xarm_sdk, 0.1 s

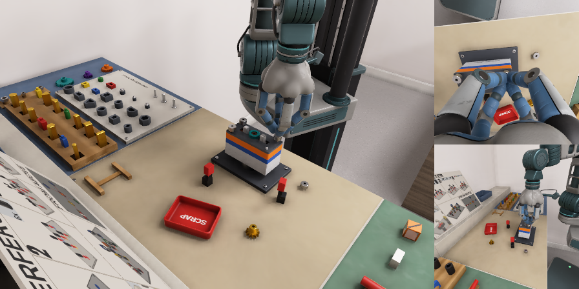R 329 362 134, -1 0 -100, 49 87 0, 0, tips 0 -9 157, 11 0 157, 0 10 157, -11 0 158. Base. Camera 740 841 537, -38 -71 -60, -89 45 3
arm.set_servo_cartesian([328.8, 361.8, 134.3, -179.8, -0.2, 150.7])
arm.set_gripper_position(0)
arm.move_thumb(0.0, -9.0, 157.4)
arm.move_index(10.8, 0.0, 157.4)
arm.move_middle(0.0, 9.7, 157.1)
arm.move_ring(-10.8, 0.0, 157.5)
base.move(0.0, 0.0, 0.0)

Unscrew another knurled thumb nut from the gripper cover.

arm.set_servo_cartesian([328.7, 361.4, 134.1, -179.9, -0.2, 121.2])
arm.move_thumb(0.0, -6.4, 156.0)
arm.move_index(7.3, 0.0, 155.2)
arm.move_middle(0.0, 6.1, 154.9)
arm.move_ring(-6.9, 0.0, 155.2)
base.move(0.2, 0.0, 0.0)
